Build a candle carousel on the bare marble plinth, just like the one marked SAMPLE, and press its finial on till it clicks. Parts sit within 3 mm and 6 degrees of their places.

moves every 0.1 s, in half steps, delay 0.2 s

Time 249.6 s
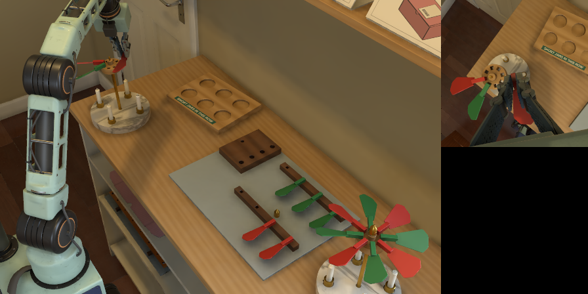C542 R419721611502593537600500493009e402670499

R482500498501502499500
R461502494501502496500
R441502490504504493500
R437508492504504493500
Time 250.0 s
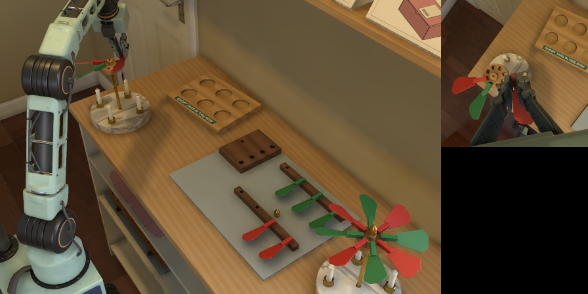C542 R415722610504592538600499492009e400669497

R452518493
R475528497
R493522498499500501500
R499506499
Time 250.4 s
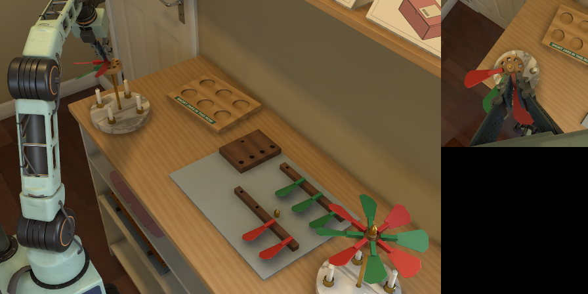C542 R405726608508591540599496490009e396667493

hold
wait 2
R500506500
R500510500
R501512501
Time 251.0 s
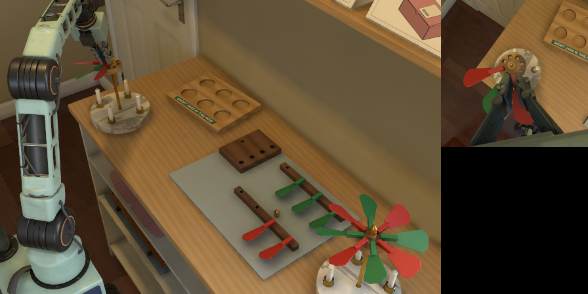C542 R405727608507592539599496490009e396667493

R501510501
R500512500
R500512500
R500510500
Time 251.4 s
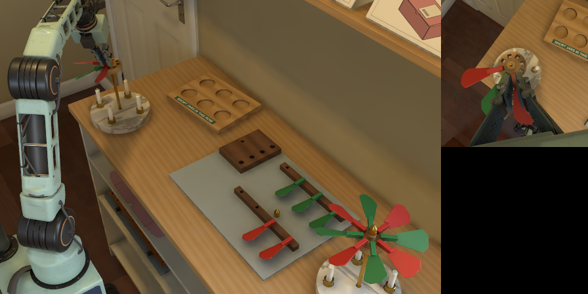C542 R405729608507592539599496490009e396667493

R500510500
R500510500
hold
hold
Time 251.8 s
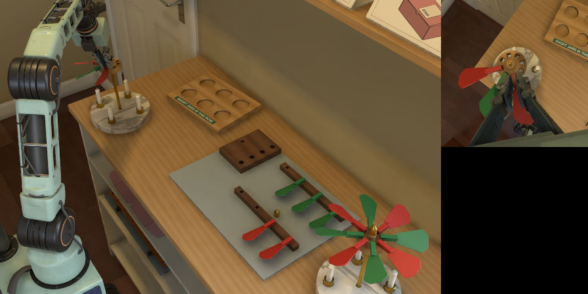C542 R405731608507592539599496490009e396667493

hold
R500500500500504500500
R497500500500510500500
R494500503500518500500
R493500504500524500500
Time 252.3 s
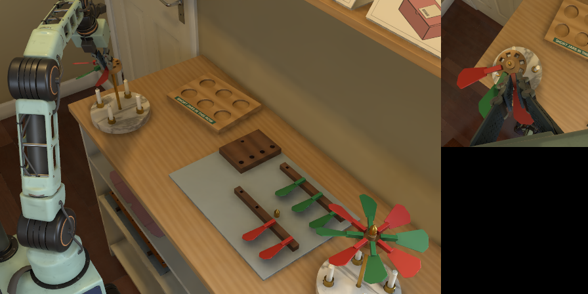C542 R405732608508592539599496488009e396667493

R490500504501530501500
R491498503501534501500
R491498505501534501500
R490500507501536501500
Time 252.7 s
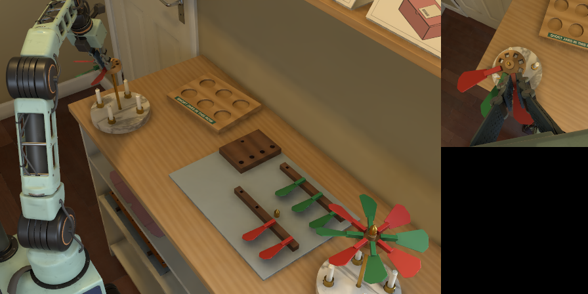C542 R403732609515592537595497469009e394668496

R490500507500536503500
R491500508500534503500
R494500508501536501500
R493500507500534500500
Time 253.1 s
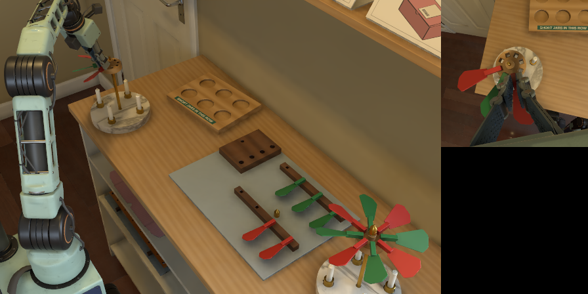C542 R401731610523592532583499445009e391670501

R493500507500530500500
R494500508501526501500
R497500506501520501500
R499500504500514500500
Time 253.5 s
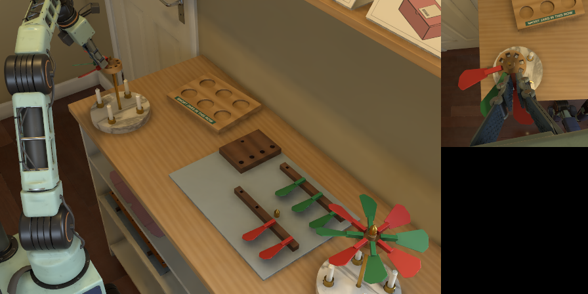C542 R400732612529592525566500425009e388673507

R500500503500506500500
hold
hold
hold
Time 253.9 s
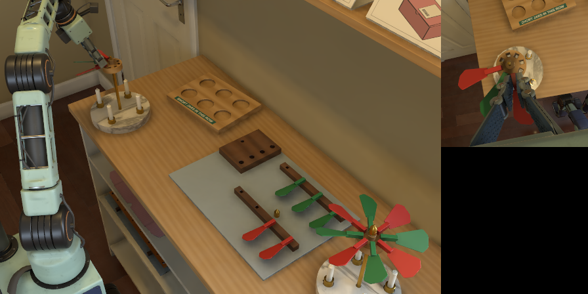C542 R400732613531592523561500420009e387675509

R499500501500500500510
R500500500500500500506
R500500500
hold
